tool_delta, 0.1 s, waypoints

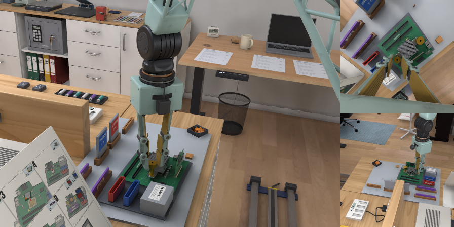R -9 583 868, 0 100 0, 92 0 39, 31. Base. Camera 682, 3 45 89, 100 -7 0

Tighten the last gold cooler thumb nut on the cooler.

R500500500500500501469 B500500500
